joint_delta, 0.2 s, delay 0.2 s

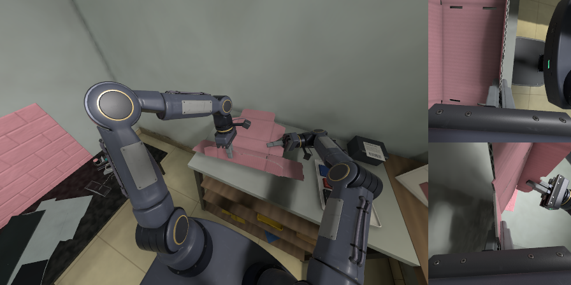R joints 2 75 0 37 48 103 141, 583 -13 75, -43 87 -24, -31 10 95, 2. L joints 17 23 33 100 -11 70 -67, 411 131 122, -15 -33 -93, -99 -1 16, 2. Torso joints 387. Base. Camera 45 35 619, 60 29 -75, 43 -90 0

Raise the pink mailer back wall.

R496442499590462428313498 L491495494544478441517498 B500500500
